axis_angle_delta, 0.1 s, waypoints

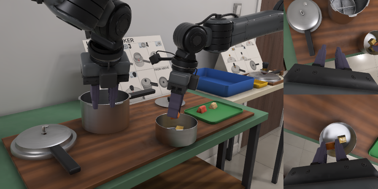R 169 15 906, 13 8 -99, 53 -85 0, 26. L 194 228 976, 40 -15 -90, -35 -94 0, 28. Base. Camera -297 503 1172, 75 -59 -31, -62 -79 1

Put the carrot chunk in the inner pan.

right position: 0.0 0.0 -4.0; rotation: 0.63 -0.25 -0.73 0.7; gripper: 2.1
left position: 0.1 0.0 -0.1; rotation: 0.07 0.99 0.13 0.8
base: 0.0 0.0 0.0
